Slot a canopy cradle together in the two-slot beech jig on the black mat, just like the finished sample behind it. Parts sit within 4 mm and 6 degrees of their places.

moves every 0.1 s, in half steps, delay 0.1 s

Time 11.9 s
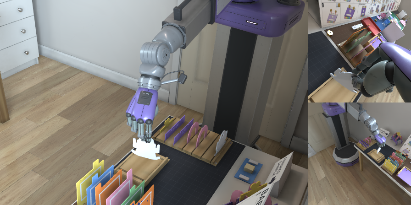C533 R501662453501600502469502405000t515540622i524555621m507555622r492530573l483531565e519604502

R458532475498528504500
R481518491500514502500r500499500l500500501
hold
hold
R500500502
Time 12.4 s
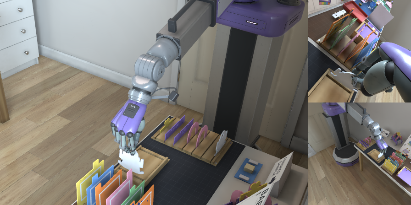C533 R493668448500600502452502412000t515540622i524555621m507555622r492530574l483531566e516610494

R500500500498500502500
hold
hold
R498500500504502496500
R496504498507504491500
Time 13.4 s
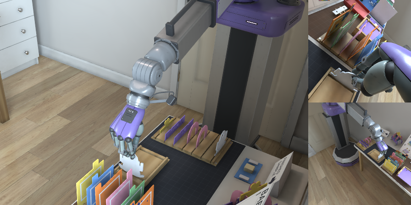C533 R493671448504600505450506413000t515540622i524555621m507555622r492530574l483531566e514612492

R500518504
R500516502
R500510502
R500506502
hold
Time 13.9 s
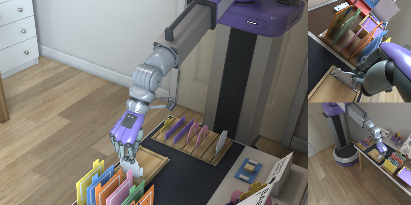C533 R493675448504600505450506413000t515540622i524555621m507555622r492530574l483531566e514616492

hold
R500498502
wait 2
Rt500501499m500499500
R500496502t501500500i500501500m500501500
Rt500499500
Rt500499500m500501500
Rt500499500i500501500m500501500
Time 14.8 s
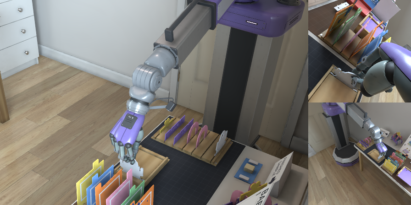C533 R493676448504600505450506413002t515539622i524556621m507556623r492530574l483531566e514616492

Rt500498500i500502500m500502500
Rt500495500i500505501m500505500r500500502l500500502
Rt500494500i500506501m500506500r500501502
Rr499501502l500501502
Rr499501502l500501502
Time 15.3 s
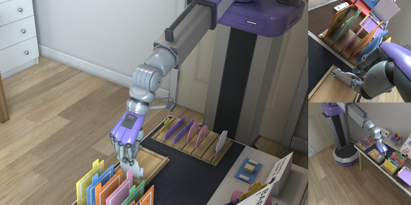C533 R493676448504600505450506413013t515534622i524561623m507561623r492531576l482531568e514616492

R500488502l500501502
R500476502l500501502
R504458506500498500500
R513444509500492500500t500501500i500501500
R538452521500476500500i500499500l500500501
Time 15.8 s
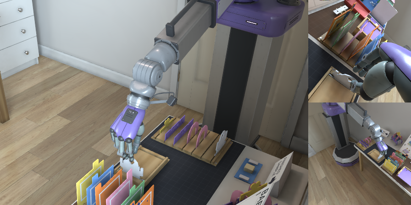C533 R494670448504600505451506413016t515532622i524563623m507562623r491531578l482532570e515613492

R564470534498460502500
R594488550498444500500
R612496560498430500500
R623500566496424498500
R623500564496422498500
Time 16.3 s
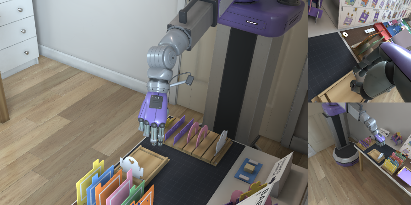C533 R515665459500600505493505400014t515533622i524562623m507562623r491531578l482532570e524607503

R623500564498422498500
R625500564498422496500
R625500566498422496500
R623500564498422496500
R612508558500430494500
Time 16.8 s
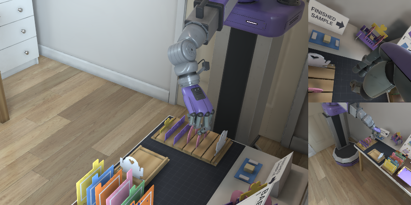C533 R546665474498600501557502418014t515533622i524562623m507562623r491531578l482532570e537607515

R596516551500438494500
R565520536500458496500
R538518521500474498500
R515510509
R504504504502496498500
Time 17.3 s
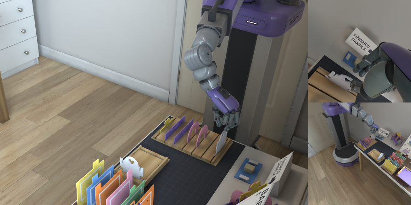C533 R564669483499600499585500447014t515533622i524562623m507562623r491531578l482532570e548609517

hold
hold
R500498502
R500502502
R500514502
R500524502t500503500i500499500m500498500
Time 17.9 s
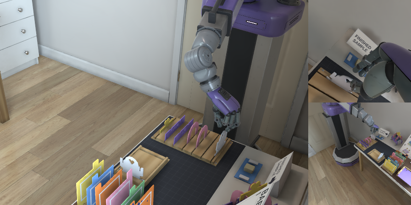C533 R564669483500600500585500447014t515533622i524562623m507562623r491531578l482532570e548610517

R500526502t500505500i500497500m500496501
R500522502t500505500m500496500
R500516502t500505500i500496499m500495500
Rt500505500i500495499m500494500
R498500500t500505500
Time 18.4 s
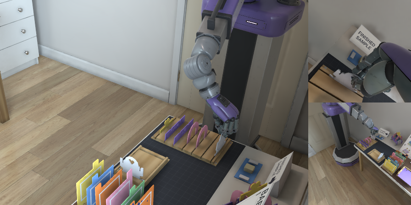C533 R565675483500600500585500447004t515539622i524558622m507557623r491531578l482532570e548615516

Rt500504500m500495500
R498500502t500501499i500498499m500498499
Rt501506497i499498499m499496498r500500498l501500500
Rt501512495i499496499m499494497r501499496l501499497
Rt502516493i499495498m499492496l502499496
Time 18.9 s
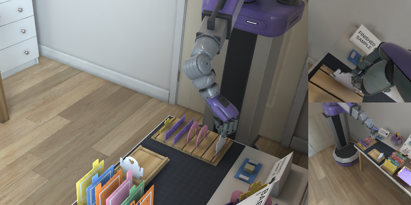C533 R564675483500600500585500447000t515540622i524555621m506554623r491531578l482532570e548616516

Rt502514494r500499496
Rr500499496l502500496
Rr500499496l501499496
Rt501513494r500499496l501499496
Rr500499496l501499496
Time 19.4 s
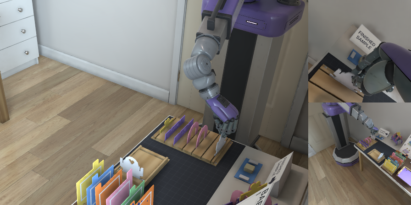C533 R564676483500600500585500447000t515541622i524555621m507554623r492530572l484530562e548616516

Rr500499496
Rt501512495i499496499m499493497r500499496l500500498
R500490502t501509497i499497500m499495498r500499496l500500498
R500478502t501507498i499498500r500500496l500501499
R496458500500504500500t501506498m500496498
R490442501500508500500t500505498i500499500r500501499l500501502
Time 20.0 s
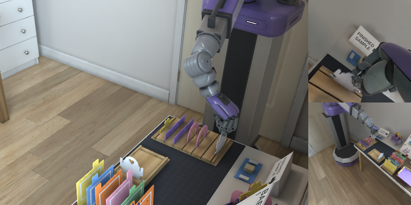C533 R564673483500600500585500447000t515541622i524555621m506554623r492528567l483530558e548614516

R472448496500522498500m500497498r500501500l500500504
R449470491500538498500t500504499m500498499r499501502l500500505
R427488485500554500500r499501503l500500505
R413496482500568502500t500504499l500501504
R402498481500576502500r500500502l500501504
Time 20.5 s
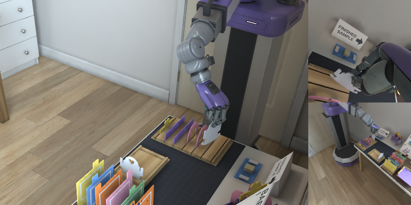C533 R553664481501600500565500424000t515540623i524555621m507554623r492530570l483531562e543606520

R399498483498578502500
R398498481498578502500t500503499r500500501
R400500481498576502500i499500500l501500502
R400500481500576502500
R400500481500578502500
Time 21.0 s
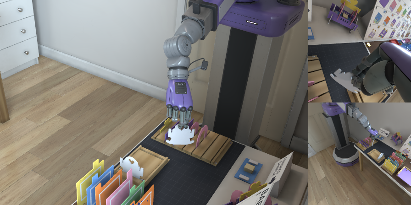C533 R528664476501600500503500400000t515540623i524556621m507554623r492530573l482531565e536606524

R411506482500572502500i500499500
R425514483498560504500
R447518490498542504500r499500500
R470516494500524502500l500501502
R488510499
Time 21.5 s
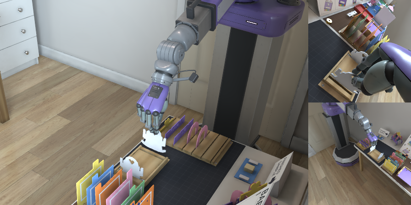C533 R509667472501600500454500411000t515540623i523556621m507554623r491530574l482531566e531609519

R496504500500502502500
hold
hold
R498506502500498498500
R498514500500498494500
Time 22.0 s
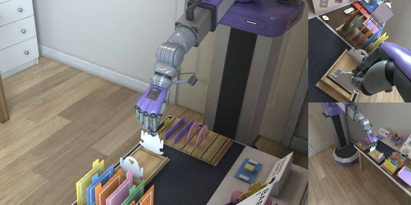C533 R508668471500600500452500412000t515540623i523556621m507554623r491530574l482532566e530610518

R498520500500498494500
R498520502
R498520502
R500518502
R500514502
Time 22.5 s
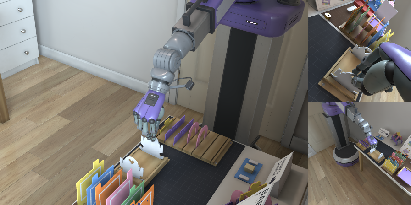C533 R508673471503600500454502411000t515540623i523556621m507554623r491530574l482532567e528614518

R500510502
R500506502
R500504502
hold
hold
Rm500499500r500500499
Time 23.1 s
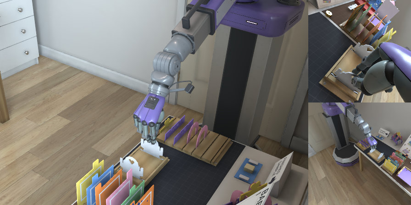C533 R508676471503600500454502411000t515540623i523556621m507554623r491530575l482532566e528616518

R500498502t500501500r500500499l501500500
Rt500499500i500501500m500501500r500500499l500500499
Rr500499500l499500500
Rt500499500m500501500r500499500l500500501
Rt500499500i500502501m500502500r500500501
Rt500497500i500503501m500503500r500501500
Rt500493499i500507501m500507499r500501501l500500501
Rm500506500r500501501l501501502
Ri500503501r500501502
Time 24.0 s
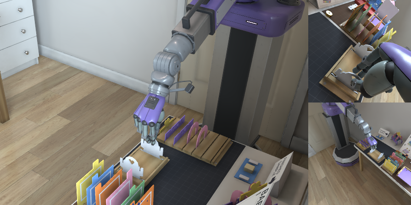C533 R508676471503600500454502411011t515535622i523561623m507560623r491531575l481531567e529616518

R498496502l501501502
R498486502r500500501
R500474504500504500500l500500502
R505454512500512500500
R511444519500524500500i500499500m499499500
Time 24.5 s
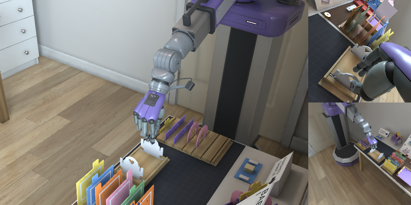C533 R508672472503600500452502412016t515532622i523563623m507563623r491531578l482532569e529614518

R520454533500544500500t500501501
R527472546502560500500t500501500
R532490554502570502500
R532496556502576502500
R532500558500578504500
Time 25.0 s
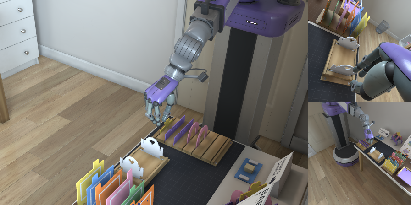C533 R514664482503600499418502443014t515533622i523562623m506562623r491531578l482532570e542606522

R532500558502578504500
R532502558502578502500
R532510556504578502500
R532532558504578500500
R532550554504574500500
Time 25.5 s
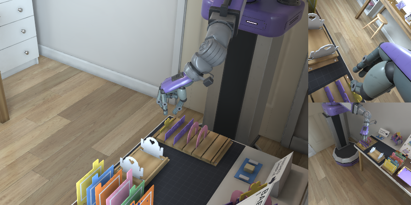C533 R522666496500600498400500508014t515533622i523562623m506562623r491531578l482532570e557606521

R527564548504566500500
R523564541504554500500
R514548527504536498500
R507526516502518498500
R502510506
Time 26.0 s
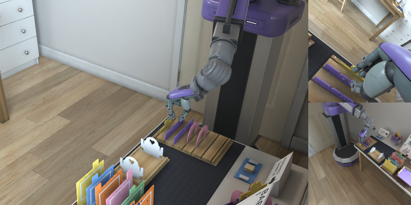C533 R528679505499600500414500551014t515533622i523562623m506562623r491531578l482532570e560618517

hold
hold
R498502502
R498512502500502500500
R498522502t500501500i500498499m500497499
R500526500502500498500t500504500i500495499m500494500
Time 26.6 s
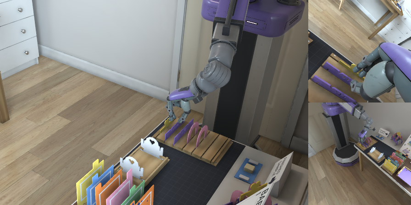C533 R528681506500600500415500553014t515533622i523562623m506562623r491531578l482532570e560620516

R500524500i500497499
R498518500500500500500t500504500i500499500m500495500
R498512502t500504500m500495500
Rt500504500m500495500
Rt500504500i500498500
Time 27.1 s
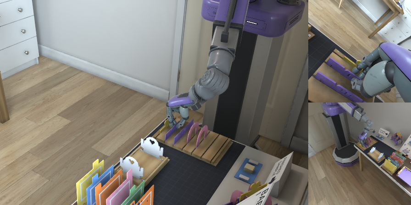C533 R528687506500600501415500553004t515538622i524559622m506554623r491531578l482532570e560625515

Rt500499500i500496499m500500499
hold
Ri500496499
hold
Ri500497499
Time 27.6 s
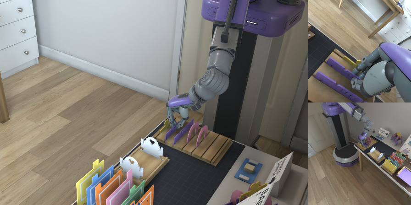C533 R528687506500600501415500553003t515537622i524555621m506554623r491531578l482532570e560625516

Rt500505498i500501500m500498499
Rt501510496i499498499m500496498r500499497l501500498
Rt501514495i499496499m500493497r500499496l502499496
Ri499495499
Rt501511496r500499496l502500496
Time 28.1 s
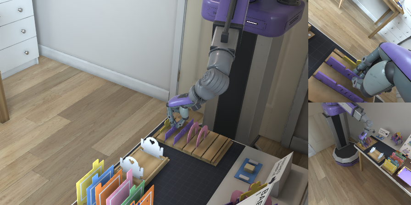C533 R528687506500600501415500553000t515540621i523554621m507554623r491531576l483531567e560625516

Ri499495498m499492496r500499496l501499496
R500492502t501507497i499498499m499495497r500499496l501499496
R500482500t501505498m499496498r500499496l501499496
R496462496500492500500t500503499i500499500m499497499r500499496
R491436491500480500500t500502499i500500501m500498499r500499496l500501499
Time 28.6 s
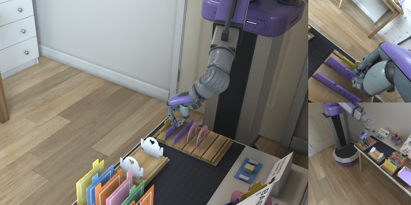C533 R528684506500600501415500553000t515540621i523554621m506553622r491529571l484530561e560624516

R485416481500462500500r500500497l500501502
R476408470500444500500t500501500r500501499l500501504
R471420462500428500500m500499500r500501501l500501505
R467444458498422500500t500501500r500501502
R467468456498418500500r500500502l500500504
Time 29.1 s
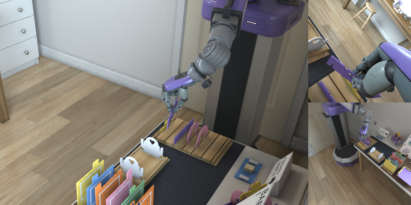C533 R523665498500600501401500511001t515538622i523555621m507553623r492530571l483531562e559607520

R465486456498418500500l500500504
R465496458498418500500r500500501
R465498460498416500500
R465498462498418500500l500501502
R463498462496418500500t500501500i501500500r500501500
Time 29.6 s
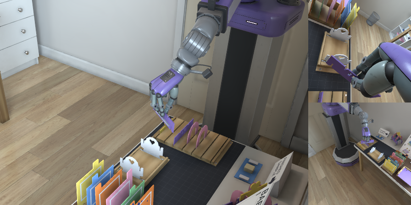C533 R515662487500600502418501442001t515538622i523555621m507553623r492530574l483531566e548604527

R463498464496418500500
R463498464496416500500m500500499
R468498466498418500500
R468498466498418500500i499500500
R470500468498418498500t500503499i499499500m499498500r500499500l500500501
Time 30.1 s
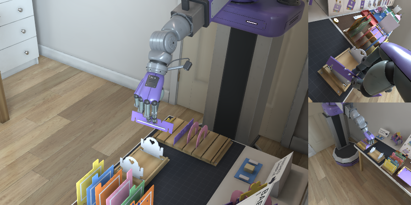C533 R507662478499600502476501403001t515538622i524555621m507554622r492531575l482532567e527604526

R470500468498418498500
R472498470498418498500
R474498470498416498500
R474500470500416498500
R476500470500418498500
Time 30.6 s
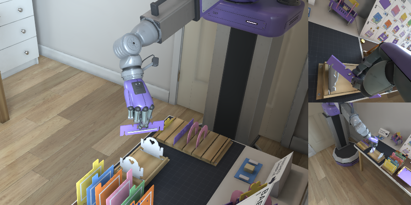C533 R500662470498600500547501412000t515539622i523555621m506553623r492530575l482531567e503605513

R478504473500424498500
R480512477500432498500
R485518483502448498500
R491518491502470500500
R496512496500486500500
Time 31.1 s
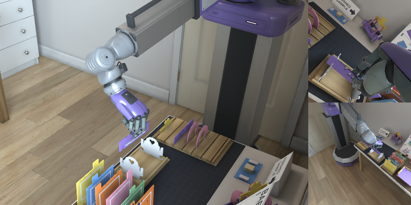C533 R495665464499600499587500451000t515539622i523555621m506553623r492530575l482531567e486608494

hold
hold
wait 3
R502498502
hold
hold
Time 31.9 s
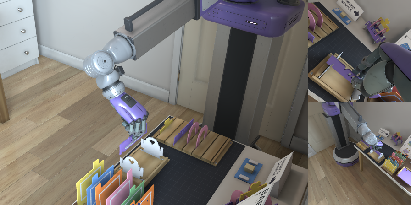C533 R495666464499600499589500454000t515539622i523555621m506553623r492530575l482531567e485610492

hold
R500508502502498500500
R502518500506498500500
R502526500
R500526502
R500526504
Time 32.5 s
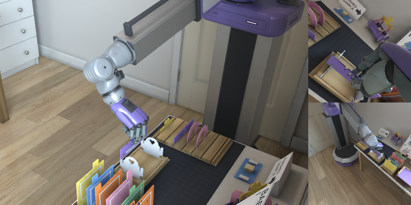C533 R495670463499600502589501455000t515539622i523555621m506553623r492530575l482531567e485613490

R500522502
R500514502
hold
hold
hold
R500502502
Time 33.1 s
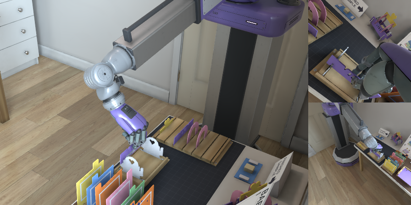C533 R495675464499600502589501455000t515539622i523555621m506553623r492530575l482531567e484617490

R500506502
R500510502
R500512502
R500514502
R500512502
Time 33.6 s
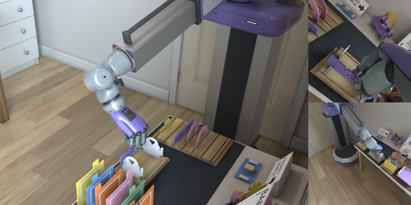C533 R495677464499600502589501455000t515539622i523555621m506553623r492530575l482531567e484619490

R500510502
R500506502
hold
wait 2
Rt500501500
R500496502t500501500i500499500m500499500
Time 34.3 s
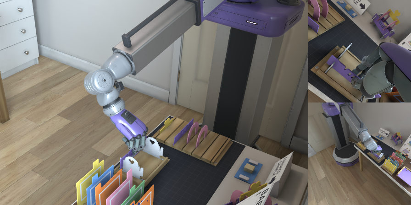C533 R495679464499600502589501455000t515539622i523555621m506553623r492530575l482531567e484621490

Rt500499500i500501500m500501500
hold
Rt500499500i500502501m500502500
Rt500498500m500502500
Rt500495500i500505501m500507500r500500501
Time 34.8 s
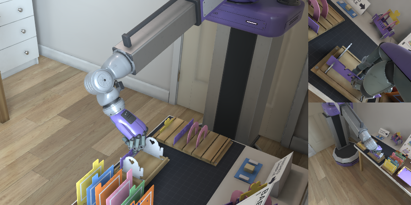C533 R495679464499600502589501455003t515538622i523556621m506554623r492530575l482531567e484621490

Ri500506501m500507500l500501502
Rm500506500r500501502
Rl500501502
hold
R500490502l500500501
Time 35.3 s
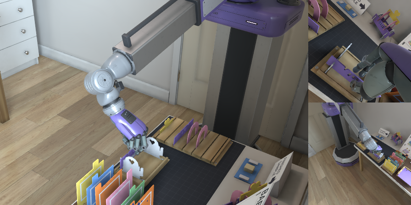C533 R495679464499600502589501455015t515533622i524562623m506562623r492531578l482532569e484621490

R500480502
R504456506l500500501
R509436509t500501500i500499500m500499500
R526432524
R547446541498502500500
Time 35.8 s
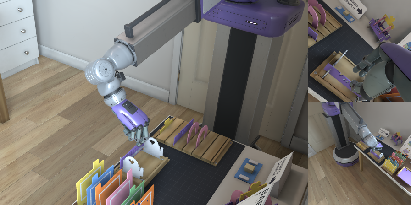C533 R496670465499600502589502455014t515533622i524562623m506562623r492531578l482532570e485615491

R572472561498506500500
R587494576500508498500
R596520584500508498500
R598544585500506498500
R590560578500506498500
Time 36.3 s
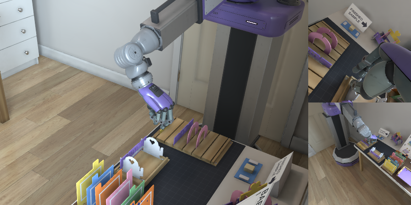C533 R516668481499600501587501450013t515534622i524561623m506562623r492531578l481532570e503609508

R575564565500504498500
R549550543
R528530524500502500500
R511512511
hold
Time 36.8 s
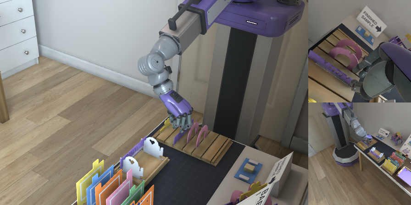C533 R530680493500600500585500447013t515534622i524561623m506562623r492531578l481532570e519620523

hold
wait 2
R500510502
R500522502498500498500t500502500i500498500m500498500
R500526502t500505500i500495499m500494500
R500526502t500505500
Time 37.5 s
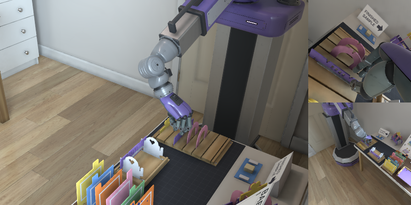C533 R531683493501600500585499447011t515534622i524560622m506561623r492531578l481532570e519622523

R500518502t500505500i500495499m500494500
R500510502t500505500i500496499m500494500
Rt500505500i500496499
Rt500503499i500499500m500498499
Rt501508496i499498499m500496497r500499498l501500499
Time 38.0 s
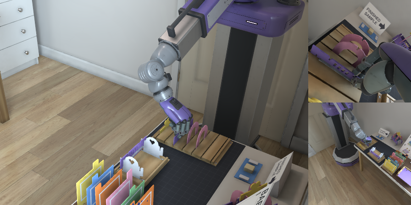C533 R531686494501600500585499447000t515539623i524554621m506554624r492531578l481532570e519626523

Rt502513494i499496499m500494496r500499496l502499496
Rt502513494i499495498m500493496
Ri499494498m499492496r500499496l502499496
Rr500499496l502499496
Rr500499496l501499496
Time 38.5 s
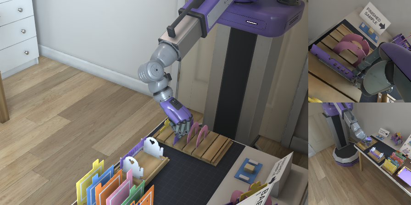C533 R531687494501600500585499447000t515541622i524554621m506554623r492530574l483531565e519626523

Rr500499496l501499496
Rr500499496l501500497
Rr500499496l501500497
Rr500499496l500500498
Rr500499496l500500498
R498494500t501509496i499497499m500495497r500500496
R498484500t500507497i499498499m500496498l500501499
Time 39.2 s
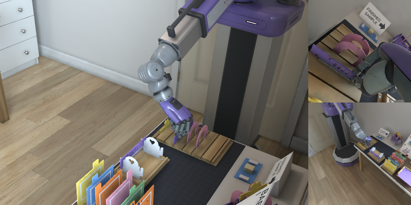C533 R531687494501600500585499447000t515541622i524554621m506554623r492528567l483530558e519626523

R498464500t500505498m500497499l500501501
R498438496t500504499i500499500r499501500l500501503
R491418485t500503499m500498499r499501502l500500505
R480412467500498502500t500503499i500499500m500498499r499501503l500500505
R466424448t500503499r500501504l500500505
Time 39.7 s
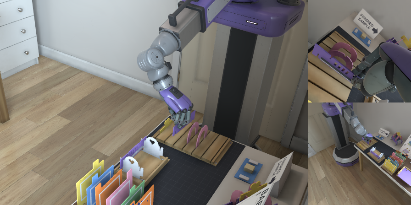C533 R529673491500600500585500447000t515540622i524555621m506554623r492529568l483531560e518616522

R457448433502496500500t500502499r500501503l501501505
R452472421502494500500m500499500r500501503
R450490419l500501503
R450496421498496502500r500500501l500500503
R450498421498496502500
